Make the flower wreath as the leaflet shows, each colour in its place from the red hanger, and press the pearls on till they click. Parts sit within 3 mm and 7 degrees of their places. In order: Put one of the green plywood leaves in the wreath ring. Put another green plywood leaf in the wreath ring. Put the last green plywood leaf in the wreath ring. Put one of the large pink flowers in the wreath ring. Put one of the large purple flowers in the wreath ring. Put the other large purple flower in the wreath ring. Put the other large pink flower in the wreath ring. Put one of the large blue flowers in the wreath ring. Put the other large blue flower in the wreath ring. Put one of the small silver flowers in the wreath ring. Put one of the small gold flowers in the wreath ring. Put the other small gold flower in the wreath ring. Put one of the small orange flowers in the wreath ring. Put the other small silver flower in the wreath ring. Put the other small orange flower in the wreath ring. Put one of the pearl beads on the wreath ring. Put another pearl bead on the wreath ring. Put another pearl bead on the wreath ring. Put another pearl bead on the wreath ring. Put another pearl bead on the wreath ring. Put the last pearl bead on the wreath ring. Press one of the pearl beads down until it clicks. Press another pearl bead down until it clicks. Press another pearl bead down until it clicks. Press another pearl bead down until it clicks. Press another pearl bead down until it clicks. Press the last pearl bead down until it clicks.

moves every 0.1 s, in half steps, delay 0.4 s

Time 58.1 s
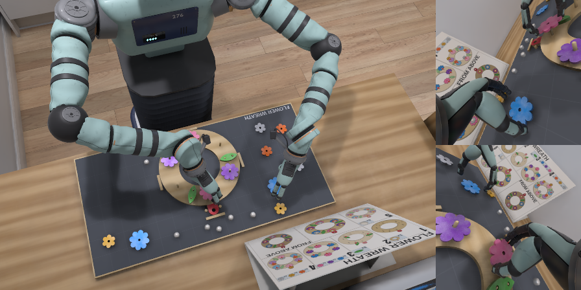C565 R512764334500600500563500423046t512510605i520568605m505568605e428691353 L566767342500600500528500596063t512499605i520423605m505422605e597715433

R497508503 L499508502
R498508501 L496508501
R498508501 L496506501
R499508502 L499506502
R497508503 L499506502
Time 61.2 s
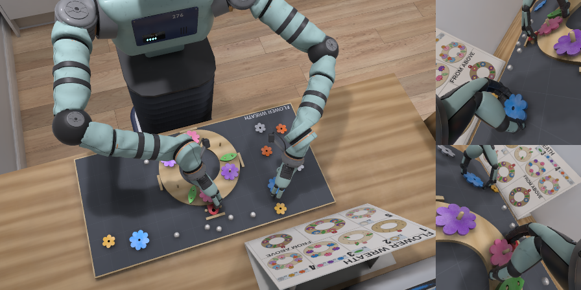C565 R512770334500600500563500423065t513501605i520577605m505580605e429696353 L566773342500600500528500596046t513491604i520433605m505432605e596718433

R429474454500514500500 L428466554500526500500
R420490446500514500500 L416486561501528502500
R418496444500516500500 L412494564502530501500
R418498444500516500500 L412498564502528499500
R418498444500514500500 L413498566500528500500
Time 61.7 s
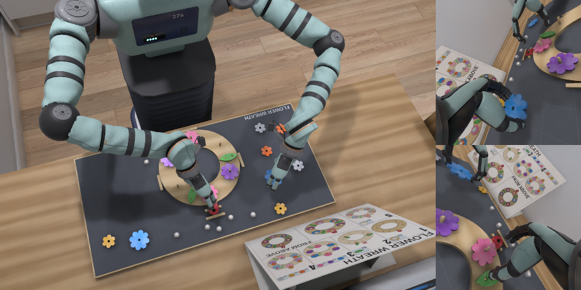C565 R506760330500600500558500419064t513501605i520577605m505578605e422687353 L560761346500600500539500592046t513491604i520433605m505433605e599712435

R418498446500514500500 L413498566501530502500
R418496446500516500500e461492509 L413500566502530501500
R420502446500516500500 L425506557502526501500
R423512447499514502500 L449516540501520502500
R438526459499514502500 L473516522501512502500
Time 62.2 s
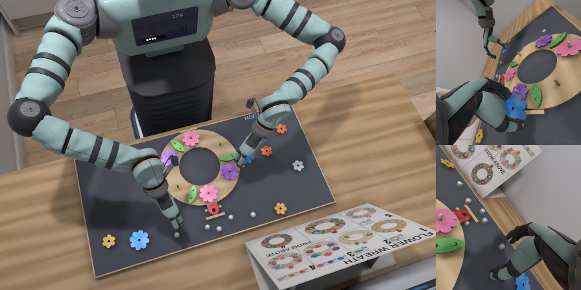C565 R486759316500600500547500412063t513501605i520577605m505577605e406686354 L539759361501600499559500581046t512491604i520433605m505433605e600712437

R467536480500510500500 L488508510
R488532493500506500500
hold
hold
hold
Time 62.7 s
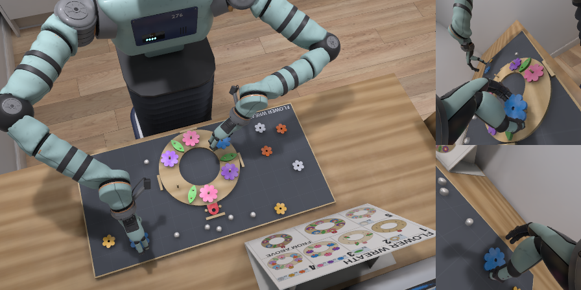C565 R463763300500600500533500406063t513501605i520577605m505577605e397687357 L521762376500600500576500565046t512491604i520433605m505433605e597717435

hold
hold
L501498502
R501498504
L501498502
R501496502
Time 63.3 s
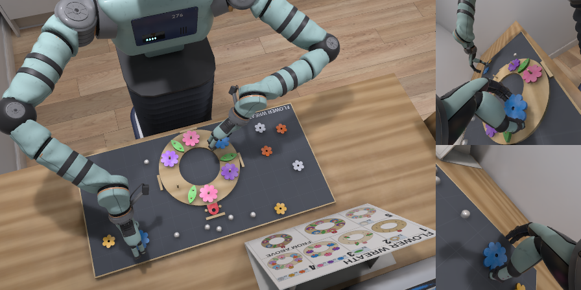C565 R461767299500600500531500405063t513501605i520577605m505577605e397690356 L520762376500600500576500565046t512491604i520433605m505433605e597717435

R501496502
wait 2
L499500502500498500500
L499502502500496500500
L499504502500496500500
L499506502
R499500502 L501508502
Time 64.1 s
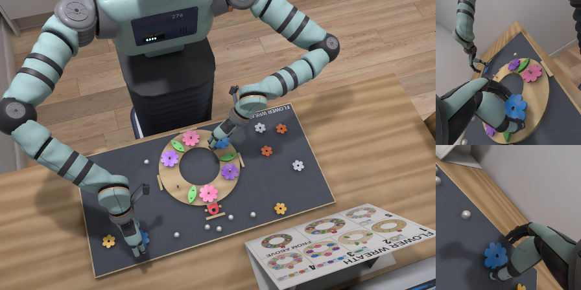C565 R462767299500600500531500405063t513501605i520577605m505577605e397690356 L521763376500600500576500565046t512491604i520433605m505433605e597717435

R499504502 L501510502
R501506502 L499508502
R501506502 L499508502
R499508502 L499508502
R499508502 L499508502
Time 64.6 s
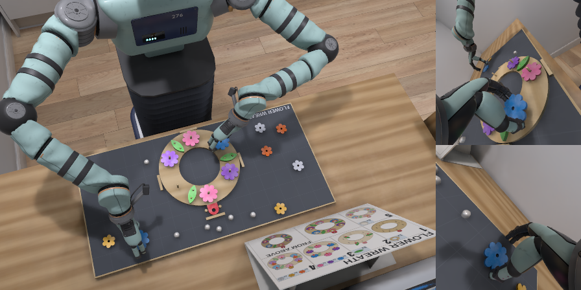C565 R462768299500600500531500405063t513501605i520577605m505577605e397690356 L521765376499600500575500567046t512491604i520433605m505433605e597719435

R499506502 L501508502
R499506502 L501508502
R501508502 L501508502
R501506502 L501508502
L499504502
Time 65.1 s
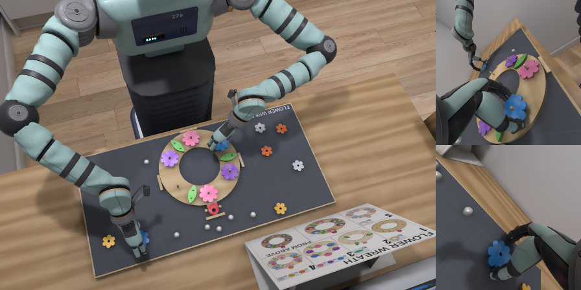C565 R462770299500600500531500405063t513501605i520577605m505577605e398692356 L520768376499600500575500567046t512491604i520433605m505433605e596721436

L499500502
hold
hold
R501498502t500504500i500494500m500495500 Lt501491500i500504500m500505499
Lt500499500i500501500m500501500
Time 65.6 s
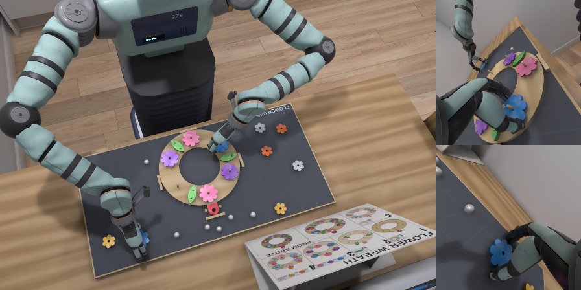C565 R462772299500600500531500405063t513501605i520577605m505577605e398693356 L521770376499600500575500567046t512491604i520433605m505433605e596722436

Rt500504500i500494500m500495500 Lt500501500i500499500m500499500
Rt500504500i500494500m500495500 Lt500501500i500498500m500498500
Rt500504500i500494500m500495500 Lt500501500i500498500m500497500
Rt500504500i500495500m500495500 Lt500502500i500497500m500497500
Rt500499500i500501500m501495500 Lt500505500i500495500m500493500
Ri500501500m501495500 Lt500503500i500495500
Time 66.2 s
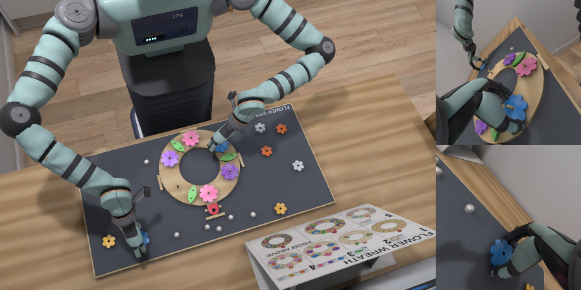C565 R462773299500600500531500405054t513505605i520570605m505572605e398693356 L521770376499600500575500567049t512493604i520432605m505432605e596722436

Rt500506500i500497500m500498500 Lt500501500m500497500
Rt500514499i499493500m500497499
Rt501520498i499491499m499494498
Rt501518498
R499488502t501518498i499490499m500491498 L501486502
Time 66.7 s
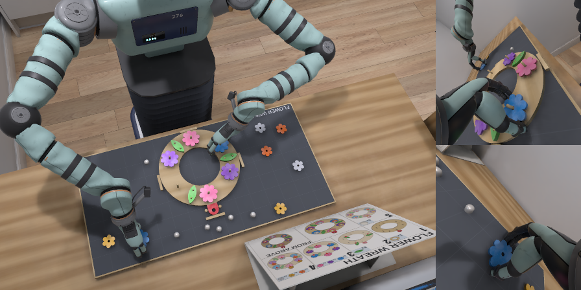C565 R462773299500600500531500405050t513505605i520568605m506566605e398693356 L521771376499600500575500567059t512497605i520426605m505425605e596722436

R499472502500502500500 L501468502
R505454511500506500500e500470500 L514454498500494500500
R513438525498512501500e504462499 L540446493500486500500
R525442543500516500500e506466500 L566456485500482500500
R541462563500518500500 L588476481500480500500
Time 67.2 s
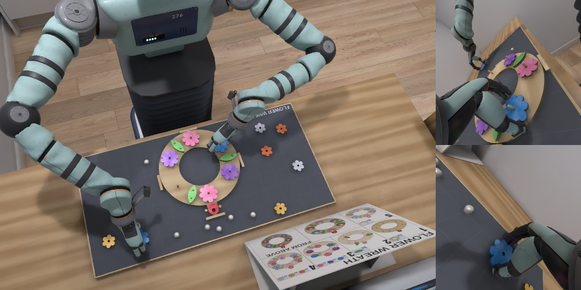C565 R462771299500600500531500405046t513508604i520566605m505566605e398693356 L521769376499600500575500567059t512497605i520425605m505425605e596722436

R549482576500518500500 L600492478500478500500
R552494579500518500500 L601498475500478500500
R552496579501518502500 L601498475499478498500
R550498579502520501500e563494488 L599498476499478498500
R550500579502520499500e568492491 L600496478499478498500
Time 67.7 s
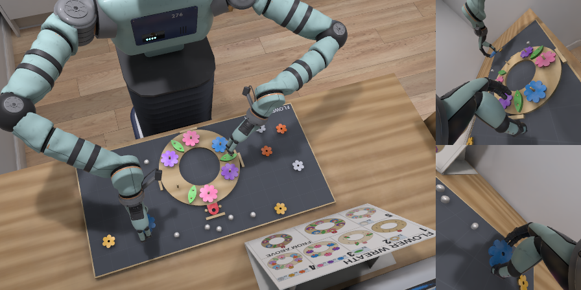C565 R469759310500600499518499402046t513508604i520566606m506566605e399685356 L537759372499600500564500577059t512497605i520425605m505425605e602711442

R550500579500518500500 L600496478499478498500
R542504567500516500500 L597502476499478498500
R528516546500512500500 L593514478499478498500
R513516525500508500500 L572524482499482498500
L539536491499486498500
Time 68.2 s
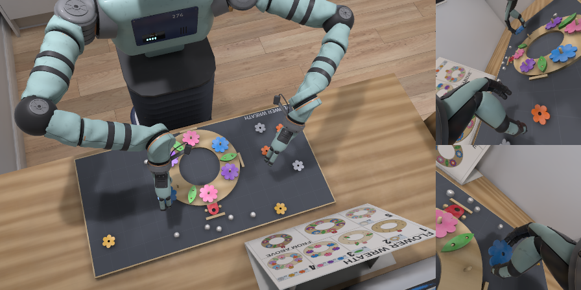C565 R483759331500600500500500400046t513508604i520566606m506566605e413683354 L565759365499600500547500588059t512497605i520425605m505425605e606705451

R497500503 L512532497499490498500
L500514500
hold
hold
hold
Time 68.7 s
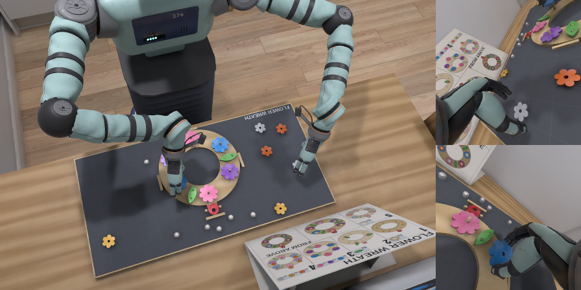C565 R488763340500600499491499400046t513508604i520566606m506566605e424684353 L585766360500600500531500595059t512497605i520425605m505425605e606706452

hold
hold
R496498499 L494494500
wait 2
R497496503
Rt502518498i500491498m499492498
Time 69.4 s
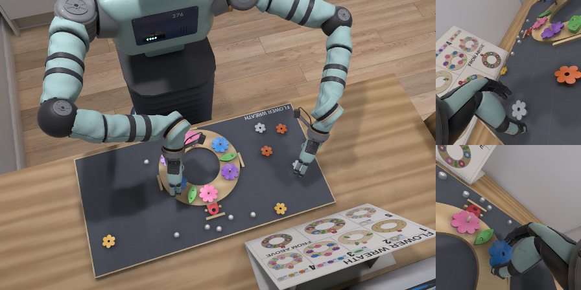C565 R488763340500600500492500400046t513508604i520566606m506566605e424684353 L585768360500600500530500595059t512497605i520425605m505425605e605708452

Lt500497500i500503500m500503500
R498500501500502500500 Lt500495500i500505500m500505500
R498502499 Li500505500m500505500
R498506499 Lt500495500i500504500m500504500
R496508501 Lt500497500i500501500m500501500
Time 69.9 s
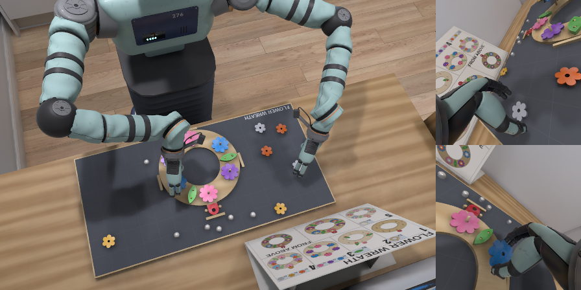C565 R488763340500600500492500400046t513508604i520566605m505566605e424684353 L584767360500600500530500595059t512497605i520425605m505425605e605708452

R497508503 L498500501t501492500i500504500m500504500
R499508502 L500504500t500499500i500501500m500501500
R498508501 L500506500t500494500i500504500m500504500
R498508501 L498506501t500502500i500499500m500499500
R499508502 L497506503
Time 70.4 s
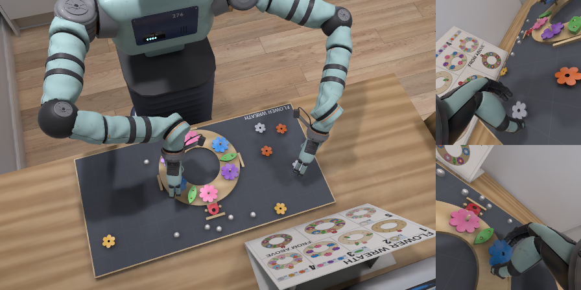C565 R488764339500600500491500400046t513508605i521566605m505566605e424686353 L584767360500600500530500595047t512491605i520431605m505431605e605708452

R499508502 L497506503
R498506501 L498506501
R496508501 L498506501
R496508501 L496506501
R498506501 L496506501
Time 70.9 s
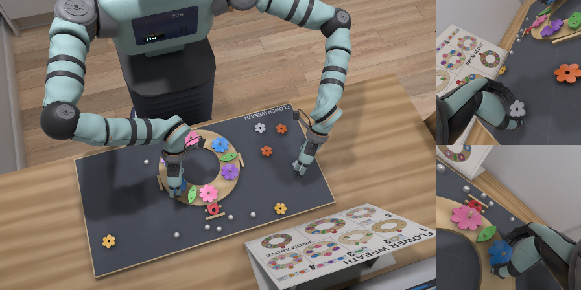C565 R488767339500600500491500400046t513508605i521566605m505566605e425688353 L585770360500600500530500595042t513488605i520433605m505432605e605709452

R499502502
L499498502
hold
R498498501
hold
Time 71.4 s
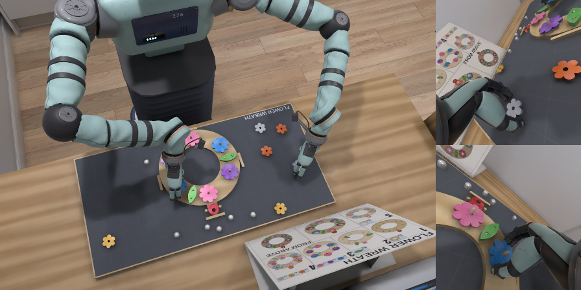C565 R488770339500600500491500400046t513508605i521566605m505566605e425690353 L584772359500600500530500595044t513489605i520432605m505432605e605711451

hold
Rt500509500i500496500m500496500 Lt500495500i500505500m500505500
Rt500499500i500499500m500499500
Ri500501500m500501500 Lt500495500i500505500m500505500
Rt500499500i500502500m500502500 Lt500496500i500505500m500505500
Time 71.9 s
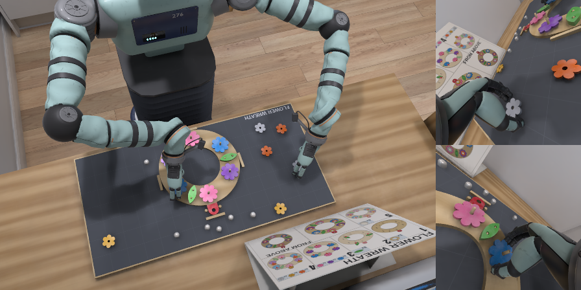C565 R488770339500600500491500400046t513508605i521566605m505566605e425690353 L585773360500600500530500595044t513489605i520432605m505431605e605711451

Rt500499500i500502500m500502500 Lt500496500i500505500m500505500
Rt500498500i500503500m500503500 Lt500496500i500505500m500505500
Rt500496500i500506500m500507500 Lt500500499i500503500m500505500
Rt500497500m500508500 Lt500497499m500501499
Rt499500500i499504500m500507500 Lt501490498i499504499m500503499
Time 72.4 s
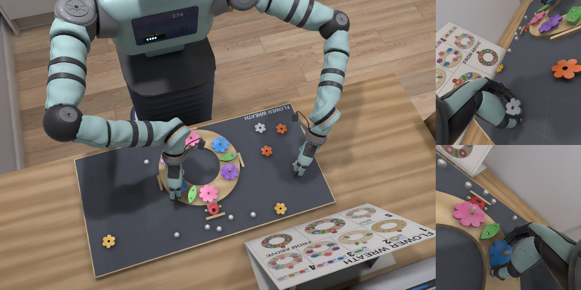C565 R488770339500600500491500400050t513505605i521568605m505568605e425690353 L584773360500600500530500595032t513483605i520439605m505439605e605711451

Rt500502500m500502500 Lt501483497i499506498m500505498
R497486503m500499500 L498486501t501482496i499508498m500507498
R497470503t500501500 L498470501i499509498m500508497
R487456491500494500500 L485450500500504500500
R468446476500484500500 L465436495500508500500
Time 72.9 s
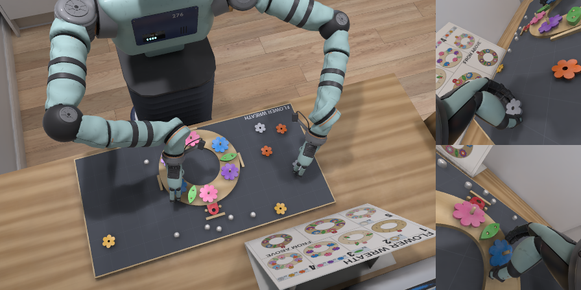C565 R488771339500600500491500400060t513503605i520574605m505577605e425690353 L584773360500600500530500595028t513482604i520441605m505441605e605711451

R447454459500478500500 L441442490500510500500
R430476445500474500500 L416464484500512500500
R422492437500474500500 L403484482500512500500
R421496433500474500500e410496521 L399494481500512500500
R421496435500472500500e422494524 L401496480500512500500
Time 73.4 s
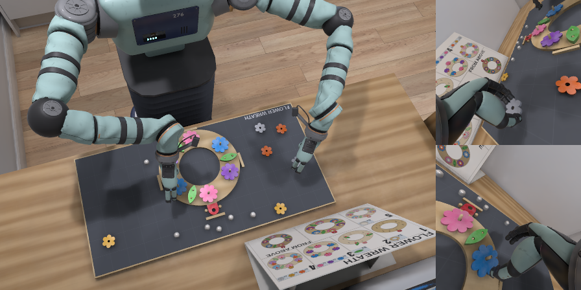C565 R485762337500600499497499400058t513504605i520575605m505575605e419684353 L581763359500600500533500594027t513481604i520442605m505442605e605706451

R422498437500472500500e434496525 L401498480501512502500
R422496437500474500500e443492527 L399496481499512502500
R422494437500474500500 L399496483498512501500
R424502438500472500500 L399496483500512500500
R427516440500472500500 L399498481500512500500
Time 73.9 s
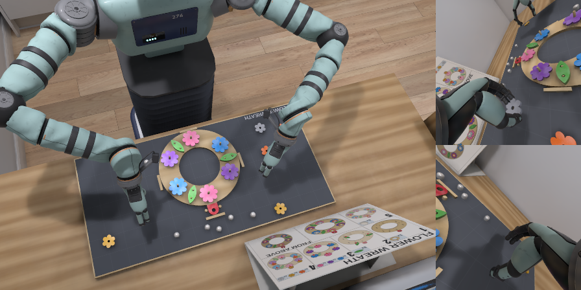C565 R463759318500600500524500403058t513504605i520575605m505575605e394682358 L554759353501600500544500590027t513481604i520442605m505442605e601709439

R443526452498476499500 L403496480500512500500
R468536474498482499500 L403496482500512500500
R489528491498488501500 L401498482498510501500
R498512501 L401496482498512501500
L402496484499512502500
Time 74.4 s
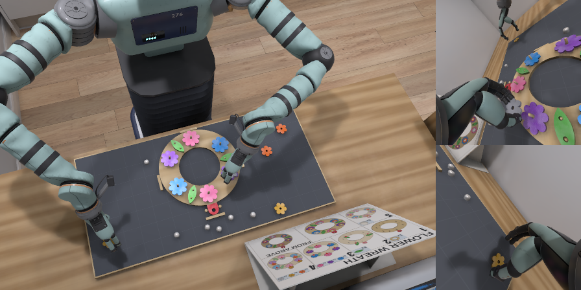C565 R442762300500600500548500412058t513504605i520575605m505575605e382682364 L526759347500600500554499584027t513481604i520442605m505442605e590714422

L402496484499512502500
L419504486498510501500
L445516491498508501500
L472516496
L492506500
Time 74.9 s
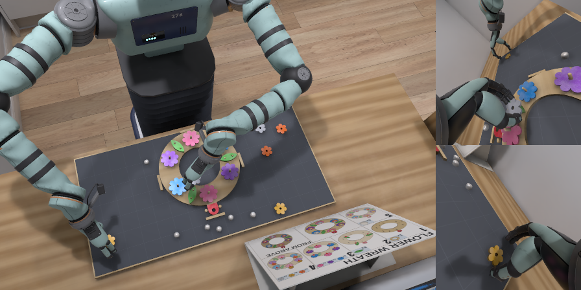C565 R439767298500600500554499416058t513504605i520575605m505575605e382685363 L498759342500600501563500577027t513481604i520442605m505442605e573717406

hold
hold
hold
hold
hold
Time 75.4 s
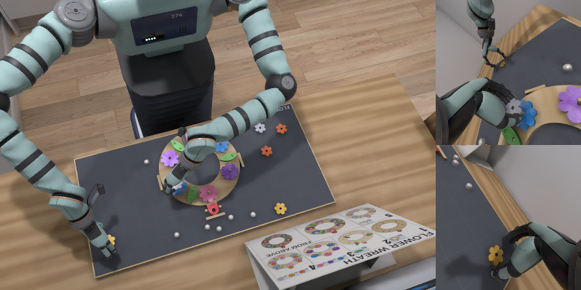C565 R439767298500600500554500416058t513504605i520575605m505575605e382685363 L487762339500600500567500574027t513481604i520442605m505442605e562719401

R504496505 L505496503
L505496505
R504496505
hold
L501498502
Rt500501500i500498500m500498500
Rt500505500i500494500m500495500 L501498504
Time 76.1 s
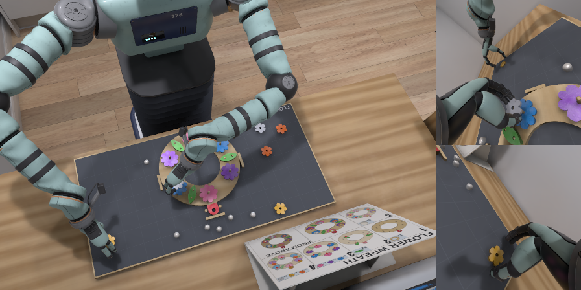C565 R439767298500600500554500416058t513504605i520575605m505575605e382685363 L488762339500600500567500574027t513481604i520442605m505442605e563719401

L502500506
R502498501t500505500i500496500m500495500 L502502506
R502502501t500502500m500499500 L501506504
R501506504t500507500i500496500m500496500 L501508502
R501508504t499500500i501500500m501500500 L501506502
R501506502t499500500m500499500 L501506504t502484496m500507498
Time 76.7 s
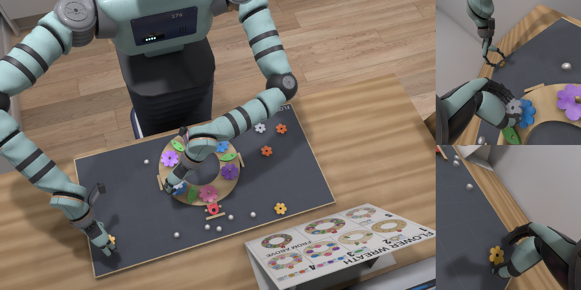C565 R440767298500600500554499416050t513508605i520569605m505571605e382685363 L488763340500600500567500574027t513481604i520442605m505442605e563719401

R501506502t500499500i500501500 L501506504
R501506504 L501506502
R503506503 L501508502
R503506503 L501508504
R501506504 L501506504
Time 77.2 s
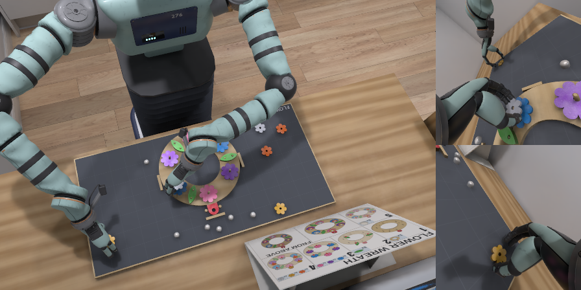C565 R440770298500600500554500416045t512511605i520568605m505568605e383687363 L488766340500600500567500574027t513481604i520442605m505442605e563721402

R501504504
hold
hold
Rt500504500i500495500m500496500 Lt501490498i499506499m499504499
Rt500505500m500495500 Lt500498500i500501500m500501500
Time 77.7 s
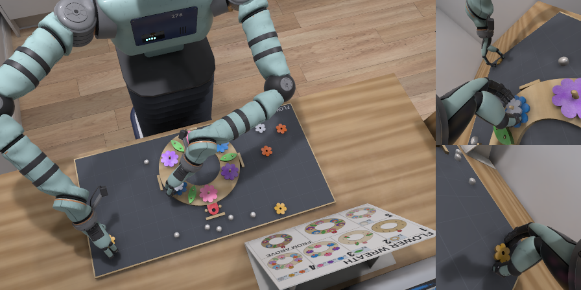C565 R440772298500600500554500416045t513511605i520568605m505568605e384688362 L488768340500600500567500574027t513481604i520442605m506442605e562722402

Ri500495500m500495500 Lt500501500i500499500m500499500
Rt500505500i500495500m500495500 Lt500501500i500499500m500499500
R501498502500500500500i500495500m500495500 Lt500502500i500498500m500498500
Rt500505500i500495500m500495500 Lt500502500i500498500m500498500
Rt500506500i500495500m500495500 Lt500508500i500492500m500493500
Ri500495500m500495500 Lt500506500
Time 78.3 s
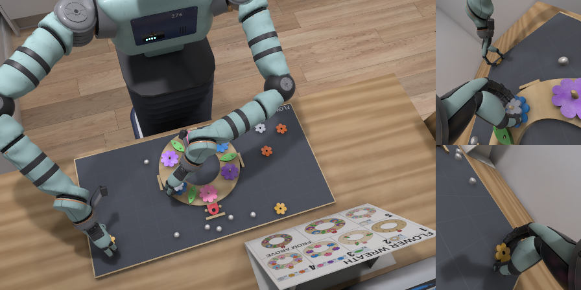C565 R440773298500600500554500416039t512512605i520564605m505564605e384688362 L488768340500600500567500574028t513482605i520441606m505441605e562722402

Rt500504500i500495500m500495500 L501498502
Rt501505499i500499499m500499499
Rt501512498i499497499m500497499 Lm500499500
Rt502519496i499495498m500495497
R501490502t502520495i499493498m500493497 L502490501
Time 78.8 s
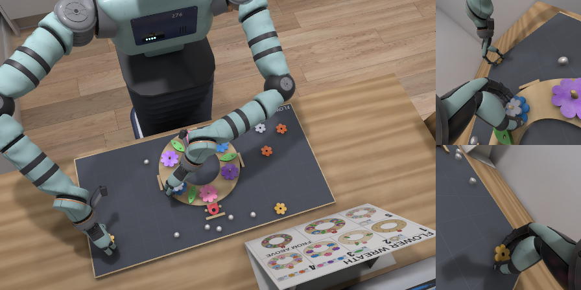C565 R440773298500600500554500416030t512514605i520556605m505557605e384688362 L488768340500600500567500574042t513488605i520433606m505434605e562722402

R502472501t501519496i499491498m500492497 L502472501
R510452507500502500500e499472502 L515458500500496500500
R530436518500506500500e504462501 L546456495500486500500
R552438531500508500500 L578464488500480500500
R577462543500508500500 L598480485500478500500
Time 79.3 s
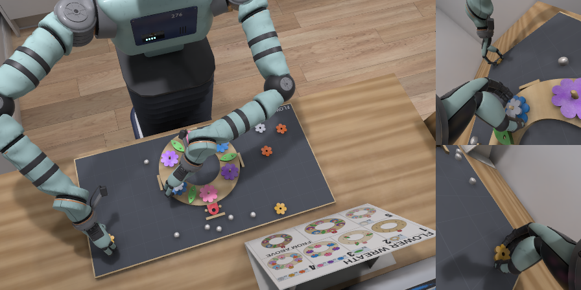C565 R440773298500600500554500416027t513516605i520556605m505556605e384688362 L488768340500600500567500574045t513490605i520432606m505432605e562722402

R593484548500508500500 L603494483500478500500
R597494549500510500500 L604498479500476500500
R595496550500510500500 L606498478500476500500
R595496550500508500500e570506474 L605498481500476500500
R596496552500508500500e578504476 L605496483499476498500
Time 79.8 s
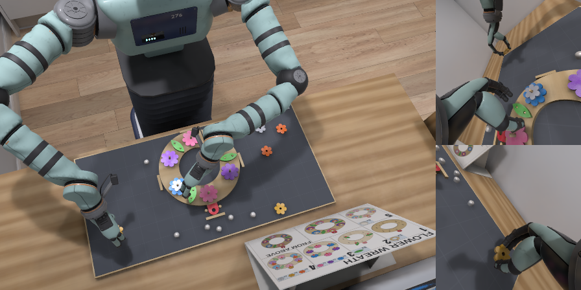C565 R448760302500600500550500414027t512517604i520556606m505556605e385681362 L500759337500600500558500581045t513490605i520432606m505432605e572717405

R596498552500510500500 L605496483499476498500
R595498550500510500500 L605498481500476500500
R593498550500508500500 L605498481500478500500
R593496550500508500500 L602500479499476498500
R593496550499508498500e602504502 L601510482499476498500
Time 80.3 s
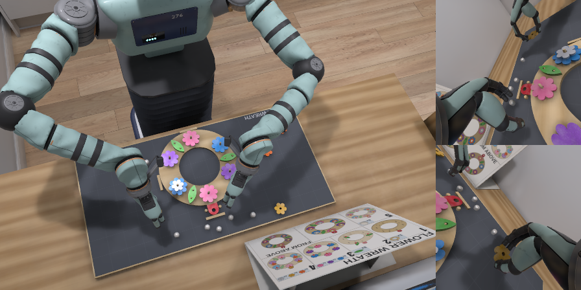C565 R477759316500600500542500409027t512517604i520556606m505556605e402683356 L532759331500600500536500593045t513490605i520432606m505432605e583715413

R583504545499508498500e591508507 L585520486499478498500
R559514533500506500500 L550534492499482498500
R533518520500504500500 L518536497499488498500
L502518499
hold
